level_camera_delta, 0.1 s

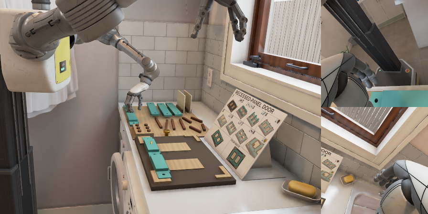R 156 32 842, 0 100 0, 100 0 -5, 104, tips 9 -10 133, 25 112 135, 7 113 135, -11 113 131. L -123 471 1552, 0 100 -1, 71 0 70, 52, tips 13 -17 134, 24 -85 136, 6 -84 135, -11 -85 131. Base. Camera 560, 1 28 96, 100 -5 0

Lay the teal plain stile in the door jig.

R500500500 L493501525501519501499t500500500i500500500m500500500r500500500 B500500500
